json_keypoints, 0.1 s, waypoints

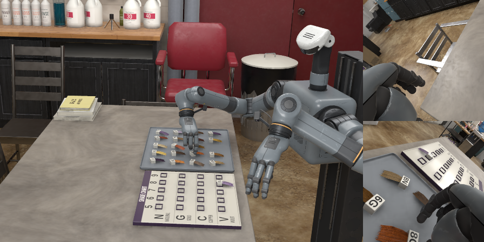R 443 -288 797, 0 5 -100, 10 99 5, 23, tips 16 19 123, 26 73 125, 6 44 74, -13 40 67. L 434 442 1003, 0 0 -100, -71 -70 0, 96, tips 17 13 122, 29 -106 123, 6 -107 125, -18 -107 121. Base. Camera 944 1599 1633, -22 -91 -34, -97 22 2
{"right": {"points": [443.3, -293.1, 916.8, 441.0, -308.8, 795.9, 445.1, -266.5, 797.9], "thumb": [16.4, 19.1, 123.2], "index": [25.9, 72.8, 124.5], "middle": [5.6, 43.5, 74.5], "ring": [-13.1, 40.5, 66.7]}, "left": {"points": [434.5, 442.2, 1122.8, 392.8, 401.8, 1002.8, 475.7, 483.0, 1002.8], "thumb": [17.0, 12.7, 122.0], "index": [29.1, -106.0, 123.5], "middle": [5.6, -106.9, 124.6], "ring": [-18.0, -107.0, 121.0]}, "base": [0.0, 0.0, 0.000]}

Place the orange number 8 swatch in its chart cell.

{"right": {"points": [443.5, -293.0, 903.8, 442.3, -300.7, 783.4, 444.8, -274.5, 784.5], "thumb": [16.7, 31.3, 123.2], "index": [24.8, 61.4, 124.5], "middle": [5.6, 43.7, 74.3], "ring": [-13.2, 40.4, 66.8]}, "left": {"points": [434.3, 442.3, 1122.8, 392.7, 401.9, 1002.9, 475.5, 483.1, 1002.8]}, "base": [0.0, 0.0, 0.001]}
